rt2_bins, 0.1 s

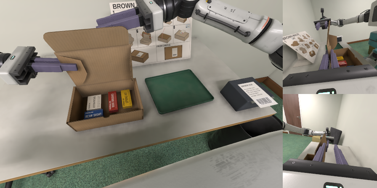R 528 -11 1084, 7 98 -17, 100 -7 0, 37. L 513 109 981, -8 -98 -17, -100 9 -2, 8. Base. Head -16 52. Camera 142 -21 1235, 59 -17 -79, -27 -96 0

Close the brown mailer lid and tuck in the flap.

0 123 130 123 128 128 128 179 128 128 128 128 128 128 255 128 128 128 128 128
